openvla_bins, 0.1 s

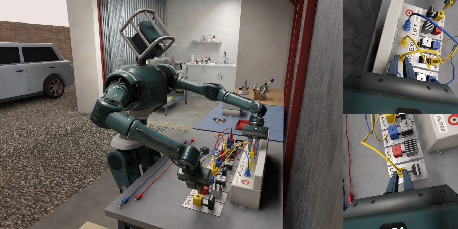R 101 272 919, 23 65 72, 91 11 -39, 14. L 363 171 1101, -22 94 -27, -92 -10 38, 14. Base. Camera 603, 1 -96 -28

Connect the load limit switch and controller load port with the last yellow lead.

127 129 129 128 128 128 0 128 129 128 128 128 128 0 128 128 128
